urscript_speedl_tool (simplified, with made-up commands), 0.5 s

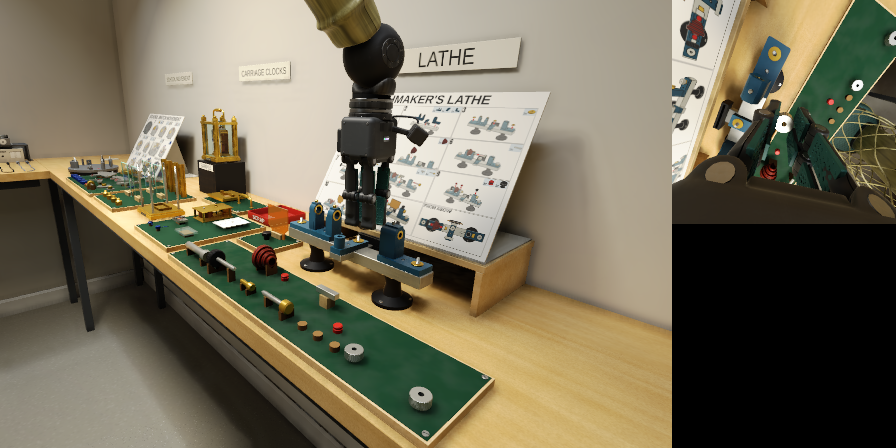R 52 157 584, 1 100 -1, -57 -1 -82, 20. Base. Camera 305, 1 29 96, 100 -3 0

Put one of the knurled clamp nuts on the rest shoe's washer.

speedl(in_tool([-0.085, -0.114, 0.046, -0.01, 0.00, -0.14]), a=5)
rq_move(255)
set_base([0.000, 0.000, 0.000])
